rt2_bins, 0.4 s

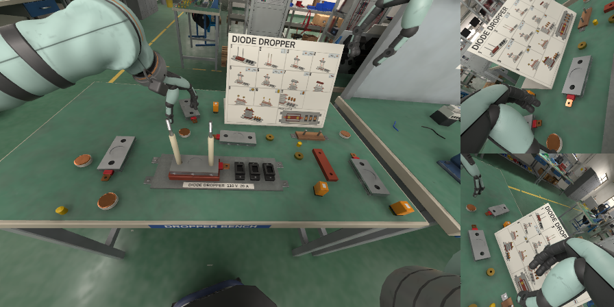R 468 -370 322, 0 0 -100, 98 21 0, 32, tips 13 17 105, 20 62 105, 5 62 105. L 597 -30 146, 0 1 -100, -66 75 0, 72, tips 12 3 104, 20 -81 105, 6 -82 105. Base. Camera 236 -28 395, 60 -25 -76, -29 -95 9

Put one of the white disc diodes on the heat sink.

0 128 128 128 128 128 128 152 128 128 128 128 128 128 128 128 128 164 132 100 128 129 71 26 128 128 128 128 128 128 128 128 128 128 128 128
